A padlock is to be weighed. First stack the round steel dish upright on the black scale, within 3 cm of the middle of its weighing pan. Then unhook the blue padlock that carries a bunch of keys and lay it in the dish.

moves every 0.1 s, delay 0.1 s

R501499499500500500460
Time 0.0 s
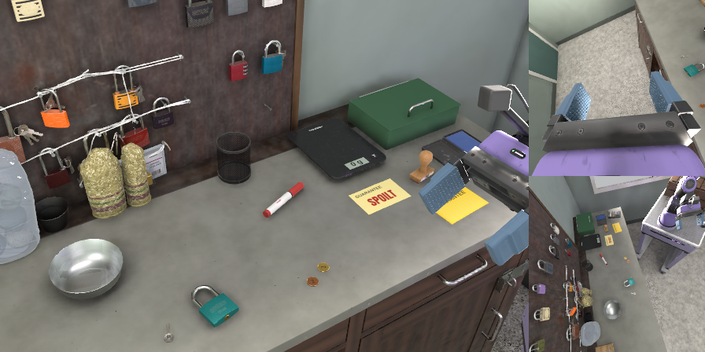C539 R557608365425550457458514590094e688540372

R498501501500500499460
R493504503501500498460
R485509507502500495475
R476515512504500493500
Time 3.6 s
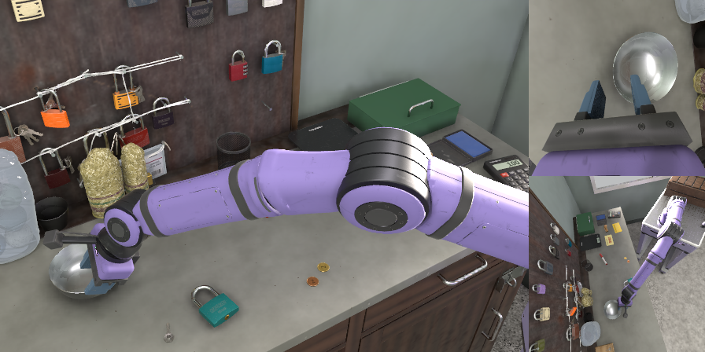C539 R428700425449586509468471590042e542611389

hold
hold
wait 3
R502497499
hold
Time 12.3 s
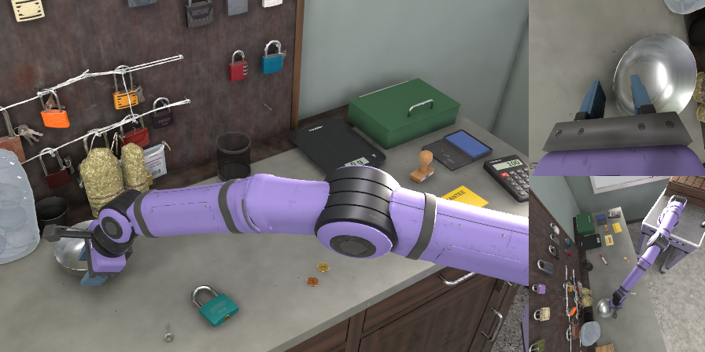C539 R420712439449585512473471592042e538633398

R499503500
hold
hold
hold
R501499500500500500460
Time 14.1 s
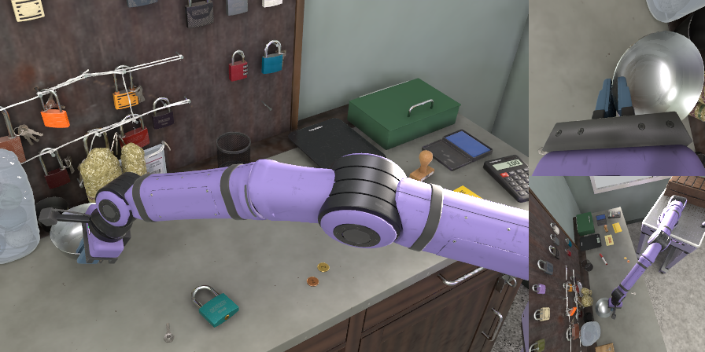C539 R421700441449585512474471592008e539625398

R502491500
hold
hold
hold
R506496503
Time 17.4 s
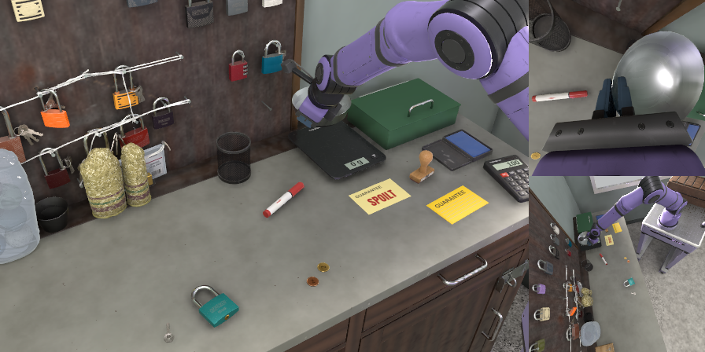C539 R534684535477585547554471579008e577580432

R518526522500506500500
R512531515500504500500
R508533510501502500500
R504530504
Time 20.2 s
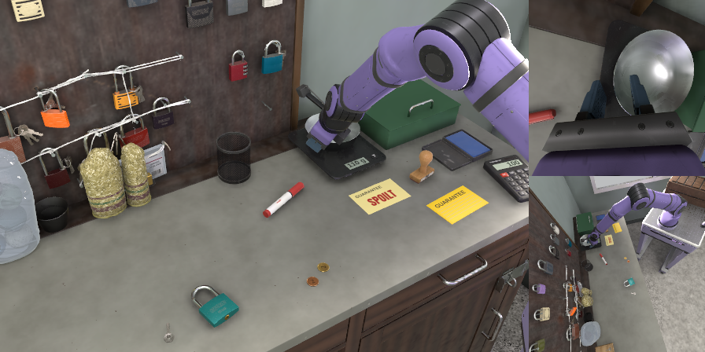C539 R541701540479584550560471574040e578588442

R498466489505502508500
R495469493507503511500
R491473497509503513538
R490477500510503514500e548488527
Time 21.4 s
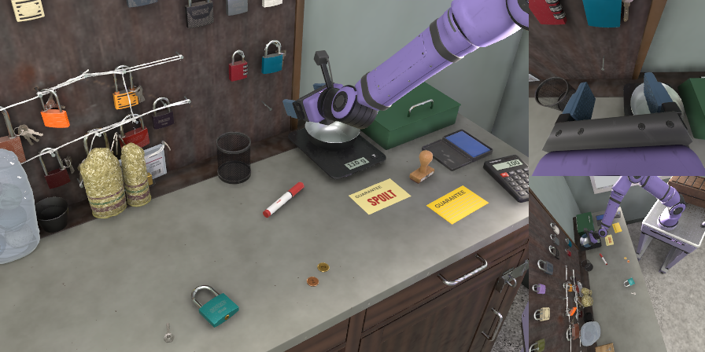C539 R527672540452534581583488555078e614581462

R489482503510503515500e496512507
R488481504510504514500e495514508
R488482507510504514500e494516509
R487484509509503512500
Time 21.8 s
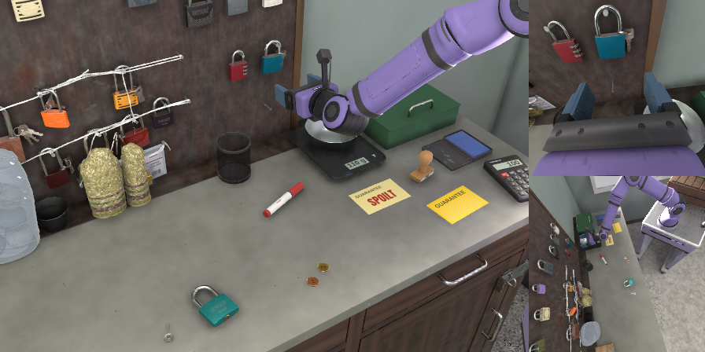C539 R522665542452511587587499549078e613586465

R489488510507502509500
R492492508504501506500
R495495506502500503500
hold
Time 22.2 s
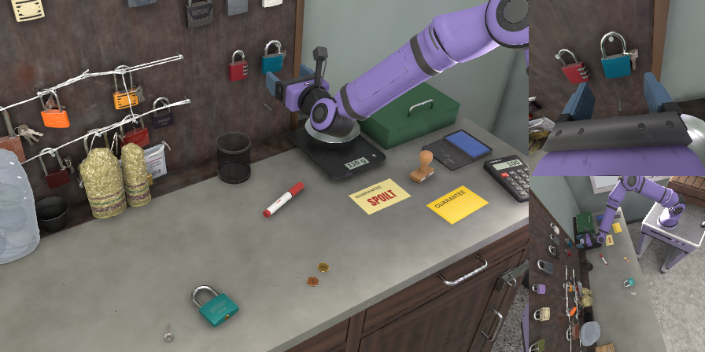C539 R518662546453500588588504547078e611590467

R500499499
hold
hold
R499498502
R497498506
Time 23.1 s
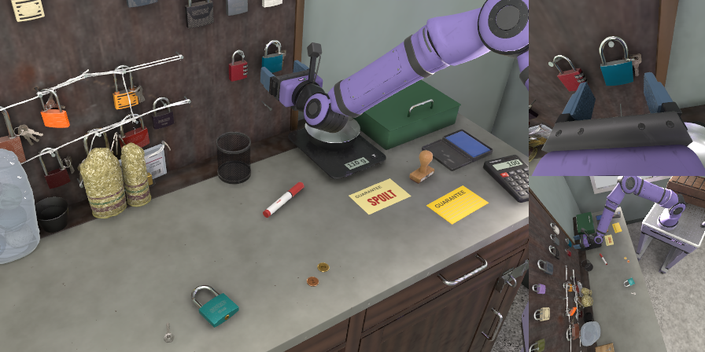C539 R514662553453500588588505547078e608596470

R492498515500500501500
R495499510
R497498506
R499498503
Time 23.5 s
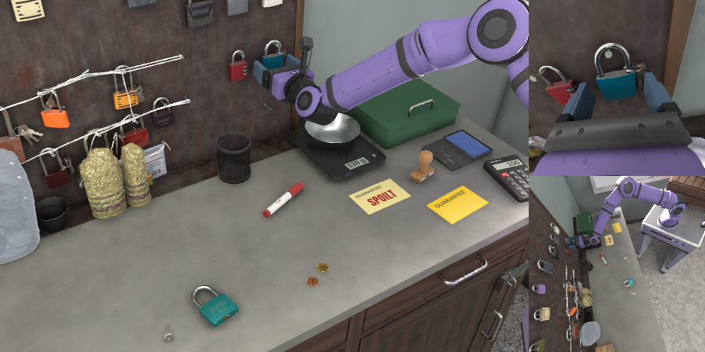C539 R511662560453499588588506547078e606600471

hold
hold
R501498498500500500460
R501498499500500500460
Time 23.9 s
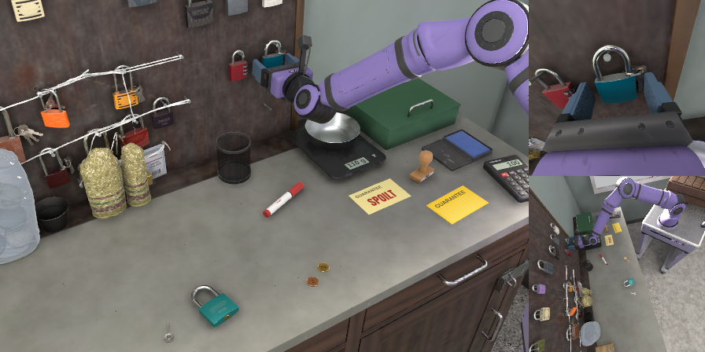C539 R510662560453499588588506547078e606601471

R500498499500500500460
R500498499500500500460
R500498499500500500490
R501498499500500500490
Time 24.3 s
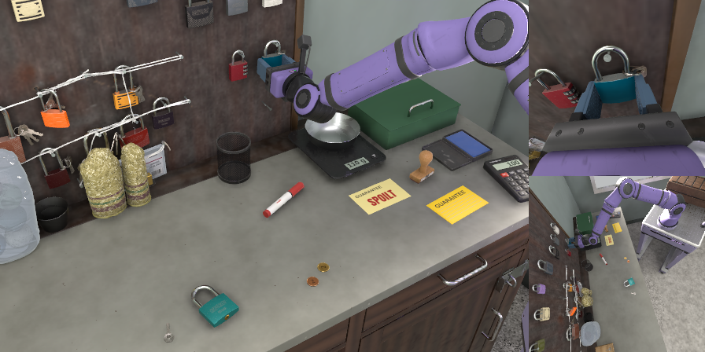C539 R510662561453500588588506547052e606601471

R501498498500500500490
hold
hold
hold
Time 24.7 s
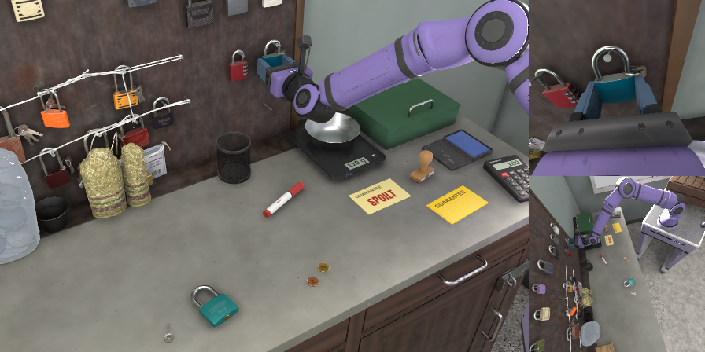C539 R510662560453500588588506547052e606601471

hold
R501497499
R501495498
R503491496
R505489492
R508490486
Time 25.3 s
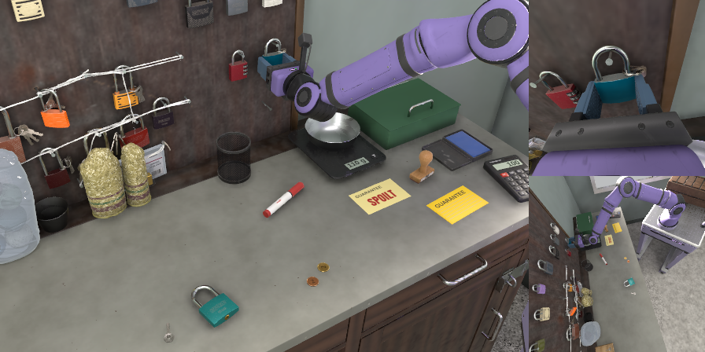C539 R511660559453500588588506547052e607598470

R511490481
R513493480
R512494481
R509496484
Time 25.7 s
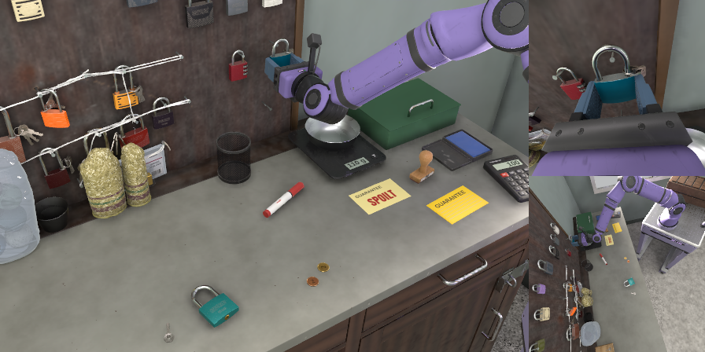C539 R516658551453500588588506547052e611591468

R506496490
R503498495
hold
hold
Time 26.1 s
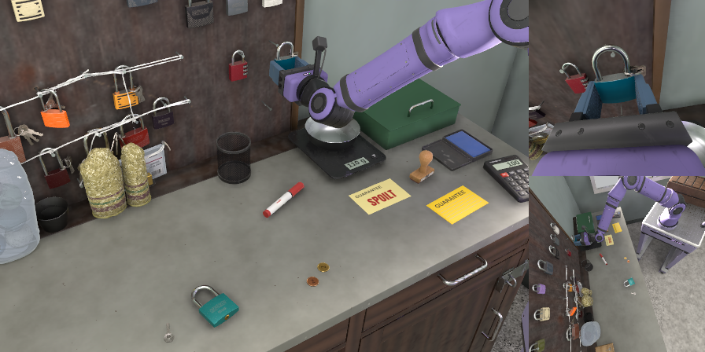C539 R517657549453500588588506547052e612589467

hold
R503499499499499499500
R505502499497499498500
R509506498494498495500
R512509498491497492500
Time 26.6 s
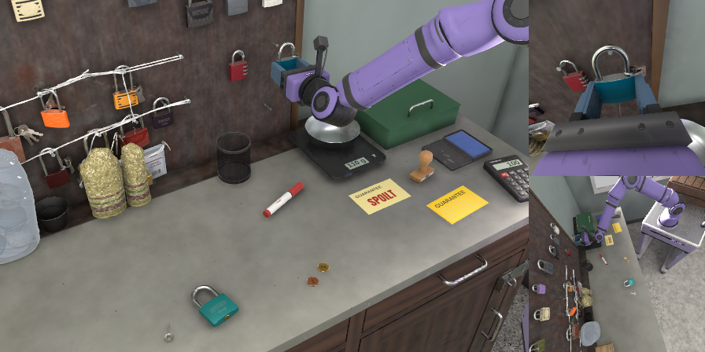C539 R519659548451506587587505549052e613588467

R515512498489497491500
R516514498487496489500
R518515499486496489500
R518515498486496489500
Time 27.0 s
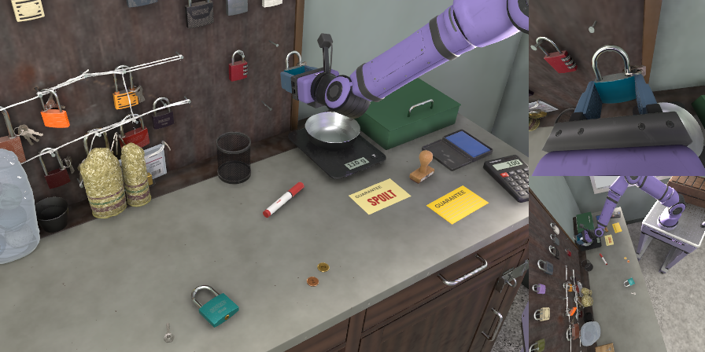C539 R525665548449527582585501552052e617584465

R518515498486496489500
R518515499486496488500
R518515500486496488500
R518515499487496489500
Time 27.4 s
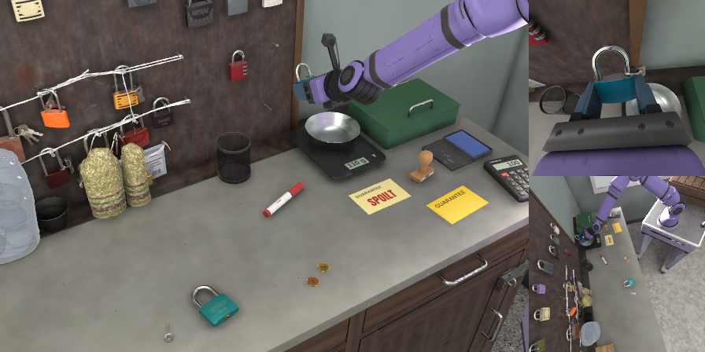C539 R533674548452555568581499559052e617578461

R519515500487496489500
R519515501486496489500
R518515502486497489500
R519517503487497489500
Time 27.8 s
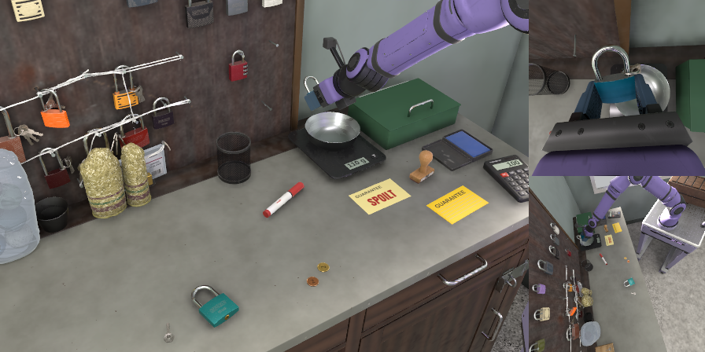C539 R541682549459575551577499564052e606578456

R518518504487496489500e476515499
R519520505487496489500e481520505
R517525505488497489500e484524510
R514529504490497491500e488528513
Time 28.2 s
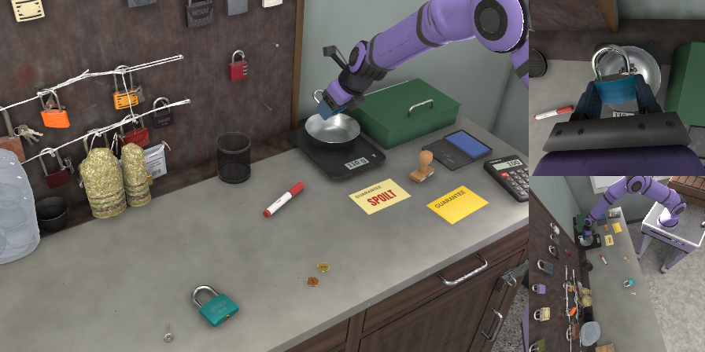C539 R548692552470590533573499568052e598586457

R510532504493498494500
R506532503496499497500
R503528501498499498500
R501520500
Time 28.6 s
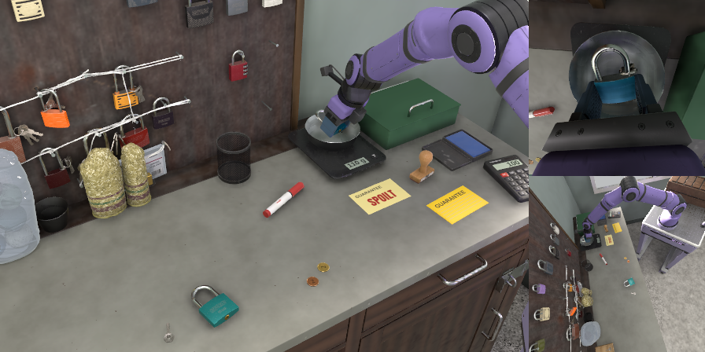C539 R551705553475594525571500570052e595595462

R501514499500500500500
R501508499
R500503499
R500501499
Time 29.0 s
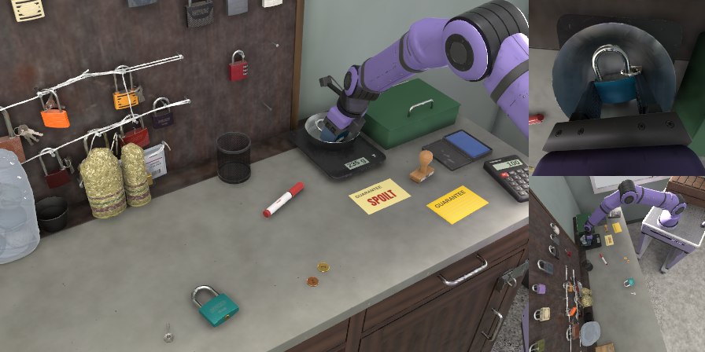C539 R551711553476594525571500570052e594600464

hold
hold
R500501499500500500510
R500501499500500500509
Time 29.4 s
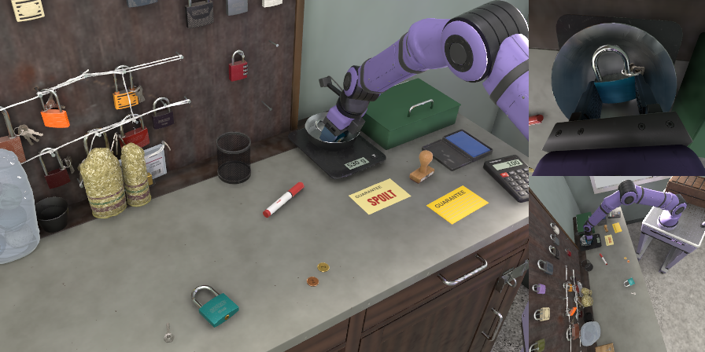C539 R551711553476594525571500570061e594600464

hold
hold
R502496499
R502492499
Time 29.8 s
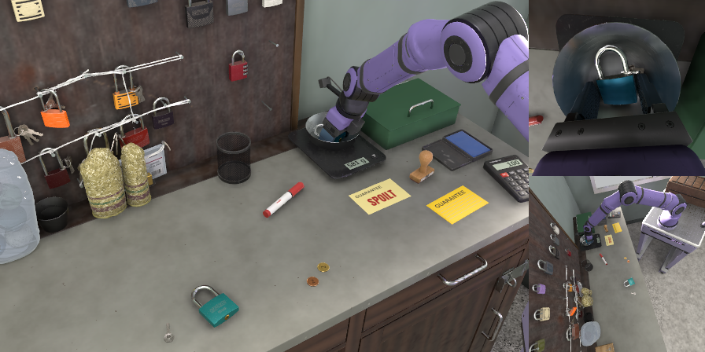C539 R551711553476594525571500570060e594600464

R502485498
R501477497
R503469496501500501500
R507463493501500502500
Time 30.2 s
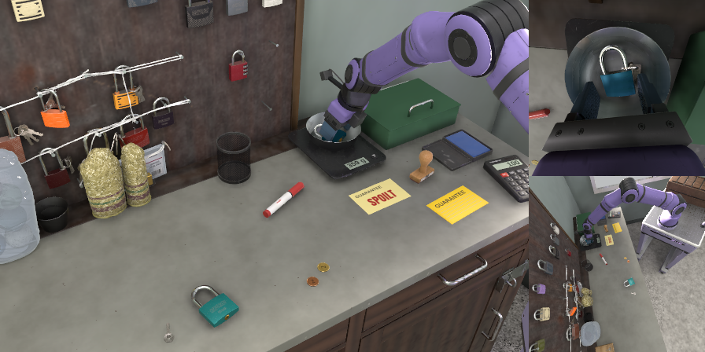C539 R552702553475593525571500570061e595594461

R511462488503500503533
R515462484505500505500e525461486
R518465481505500506500e532461486
R519470481505500505500e532466487
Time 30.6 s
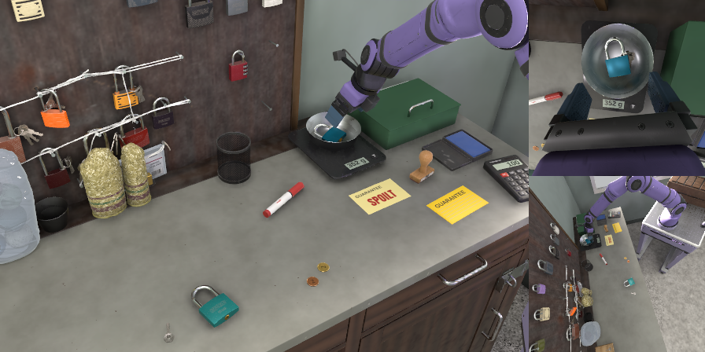C539 R558687547469590531571500570094e605578455

R516478483505500504500e527474489
R511485488504500503500
R506491492502500502500
R503496497
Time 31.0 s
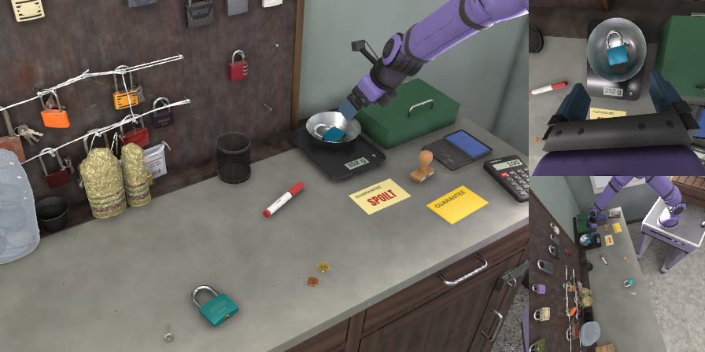C539 R562680542465587536571500570094e613570451

hold
hold
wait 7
R501498498
hold
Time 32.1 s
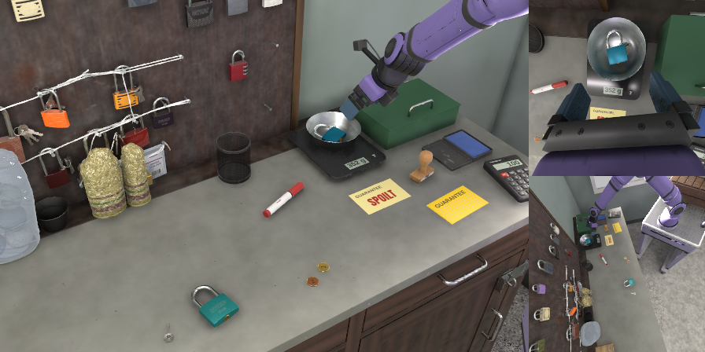C539 R563680542465586536571500570094e614569451

hold
hold
hold
hold
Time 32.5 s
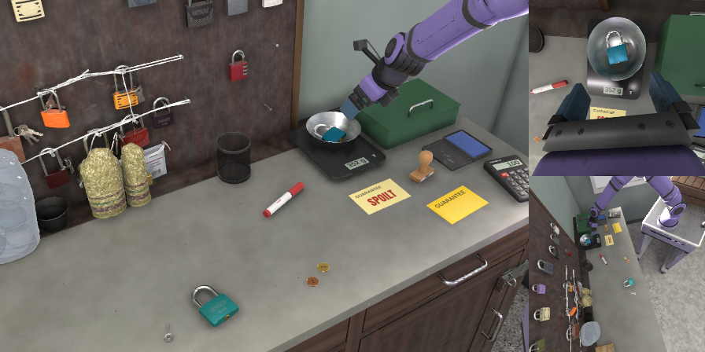C539 R563680542465586536571500570094e614569451

done
